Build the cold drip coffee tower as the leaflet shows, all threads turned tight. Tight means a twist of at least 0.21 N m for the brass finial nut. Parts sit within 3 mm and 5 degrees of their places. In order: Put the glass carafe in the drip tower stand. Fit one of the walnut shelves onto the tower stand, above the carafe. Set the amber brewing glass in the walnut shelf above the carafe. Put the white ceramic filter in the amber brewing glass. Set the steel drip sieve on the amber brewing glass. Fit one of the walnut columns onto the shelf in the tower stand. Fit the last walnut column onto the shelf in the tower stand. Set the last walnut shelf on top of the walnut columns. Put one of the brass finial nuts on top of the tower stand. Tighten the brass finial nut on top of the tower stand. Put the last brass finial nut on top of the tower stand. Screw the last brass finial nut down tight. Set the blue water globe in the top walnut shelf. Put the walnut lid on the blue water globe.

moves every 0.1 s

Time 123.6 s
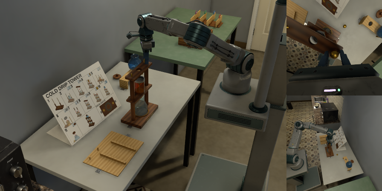C535 R508716644500600501487500599037e562647575

hold
hold
hold
hold
R500500501500478500500
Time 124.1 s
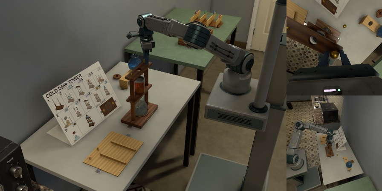C535 R508716644501600501484499599037e562648575

R500500501500456500500
R500500501500445500500
R500500500500444500500e510480513
R500500499500444500500
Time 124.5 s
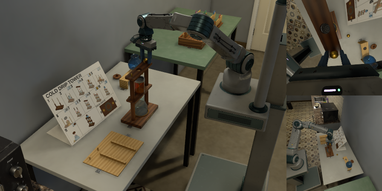C535 R507716644501600501419500559037e566640580

R500500500500444500500
R501500500500444500500e511482518
R500499501500444500500
R500500499500444500500
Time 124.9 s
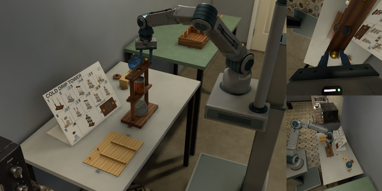C535 R507716644500600501402501482037e570632587

R500499500500444500500e509485519
R501499501500444500500
R500500500500444500500
R500500500500444500500e507489518
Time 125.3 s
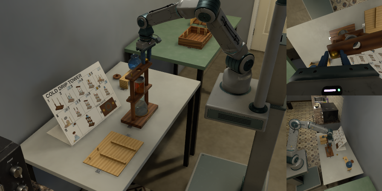C535 R507716644500600501446501416037e575625596

R500500500500445500500
R500500500500445500500
R500500500500444500500
R500499501500444500500e505494516
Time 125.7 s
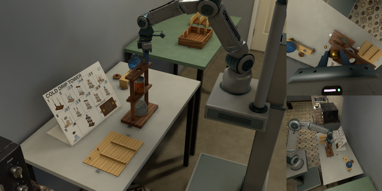C535 R508716644500600501523501403037e578621604

R500499500500444500500
R500500499500444500500
R500500500500444500500
R500500501500444499500e503497512
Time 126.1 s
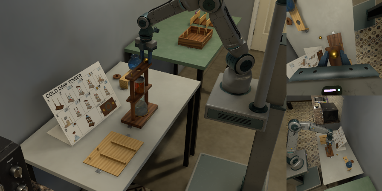C535 R507716644500600501587500450037e580619610

R500500500500444500500
R500500499500444500500
R501499500500448500485
R500500501500467500500
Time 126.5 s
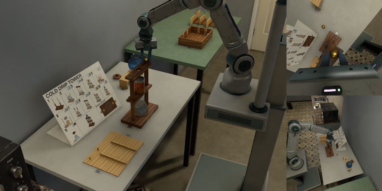C535 R507716644500600501597499523027e581618615

hold
R500500500500498500500
R500500500500504500494e498501496
R500500500500524500500e497502492
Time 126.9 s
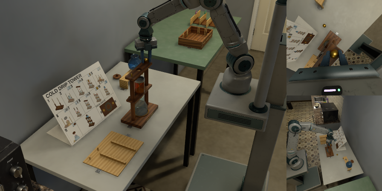C535 R507716644500600501597499523027e581618616

R500500500500546500500
R500500500500558500500
R500500500500560500500e495504485
R500500500500560500500
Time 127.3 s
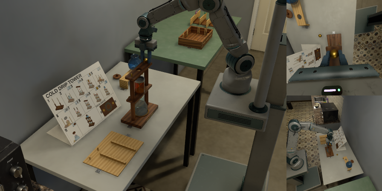C535 R507716644501600501583500444027e580619611

R500500500500560500500
R500500500500559500500e494506483
R500500500500559500500
R500500500501560500500
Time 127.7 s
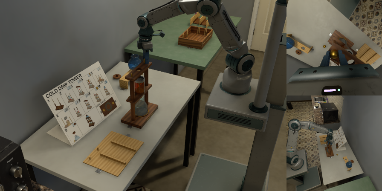C535 R507716644500600501512500401027e577621604

R500500501500560500500e493509481
R500500500500560500500
R500500500501560500500
R500500500501560500500e491513478
